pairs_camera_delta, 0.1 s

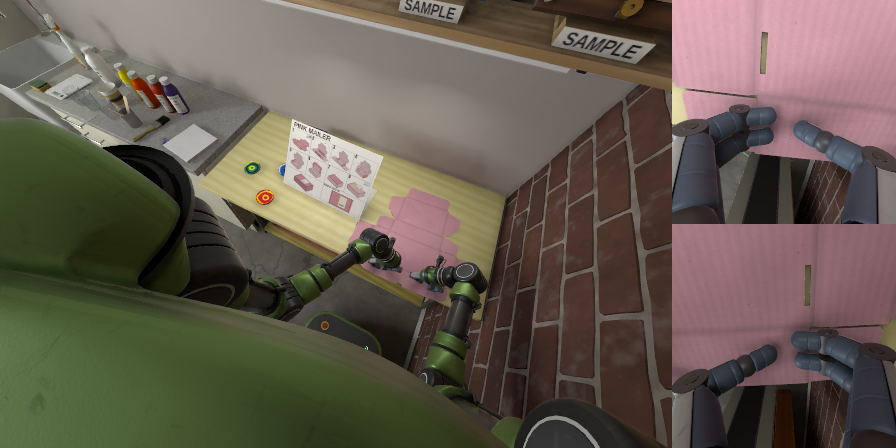R 345 234 909, 3 42 91, 92 34 -19, 14, tips 0 -15 129, 12 15 130, -12 17 131. L 191 174 939, 1 41 91, 92 36 -18, 16, tips 0 18 129, 12 -15 131, -12 -17 132. Base. Camera 916, 0 -47 -89

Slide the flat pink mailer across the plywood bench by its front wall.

R: position x=-22 y=-8 z=+8 rotation rx=+0.0 ry=-0.1 rz=+0.0 grip=+5 thumb thumb_x=+0 thumb_y=-6 thumb_z=+4 index index_x=+0 index_y=+0 index_z=+0 middle middle_x=+0 middle_y=+0 middle_z=+1 | L: position x=-24 y=-7 z=+9 rotation rx=+0.0 ry=-0.6 rz=+0.3 grip=+2 thumb thumb_x=+0 thumb_y=+2 thumb_z=+2 index index_x=+0 index_y=+0 index_z=+0 middle middle_x=+0 middle_y=-1 middle_z=+0 | base forward=+0 left=+0 turn_left=+0.0
